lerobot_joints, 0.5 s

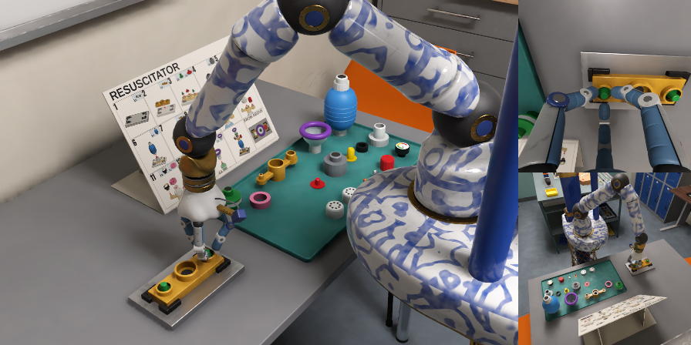R joints -52 45 -21 106 27 34 -48, 428 269 62, 0 0 -100, 47 88 0, 22, tips 0 -19 146, 17 10 146, -17 9 146. Torso joints 522. Base. Camera -248 896 833, 54 -64 -55, -78 -63 -3
{"j1.pos": -52.2, "j2.pos": 45.4, "j3.pos": -20.6, "j4.pos": 105.8, "j5.pos": 27.0, "j6.pos": 33.5, "j7.pos": -47.7, "grip.pos": 16, "thumb_x.pos": 0.0, "thumb_y.pos": -19.1, "thumb_z.pos": 146.3, "index_x.pos": 16.5, "index_y.pos": 9.5, "index_z.pos": 146.5, "middle_x.pos": -17.0, "middle_y.pos": 9.5, "middle_z.pos": 146.1, "t1.pos": 521.8, "forward.pos": 0.0, "left.pos": 0.0, "turn_left.pos": 0.0}

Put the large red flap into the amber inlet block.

{"j1.pos": -53.1, "j2.pos": 42.6, "j3.pos": -21.9, "j4.pos": 106.2, "j5.pos": 25.5, "j6.pos": 35.9, "j7.pos": -46.5, "grip.pos": 16, "thumb_x.pos": 0.0, "thumb_y.pos": -19.3, "thumb_z.pos": 145.9, "index_x.pos": 17.2, "index_y.pos": 8.9, "index_z.pos": 146.1, "middle_x.pos": -17.1, "middle_y.pos": 9.6, "middle_z.pos": 146.1, "t1.pos": 521.7, "forward.pos": 0.0, "left.pos": 0.1, "turn_left.pos": 0.0}
